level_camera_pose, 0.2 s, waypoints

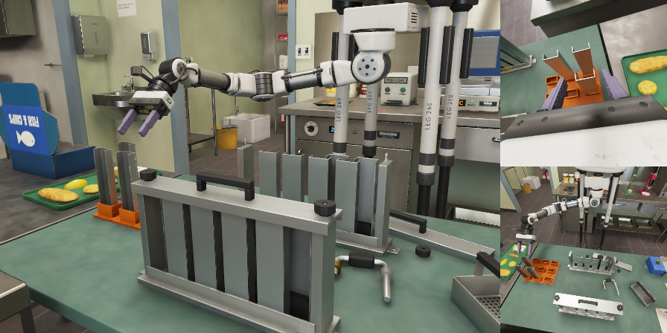R -305 185 1031, -40 62 -67, -85 2 52, 65. Base. Camera 387, -1 27 96, 100 3 0
R424546508460562433415502552065 B500500500

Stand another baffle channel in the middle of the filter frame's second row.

R421554503
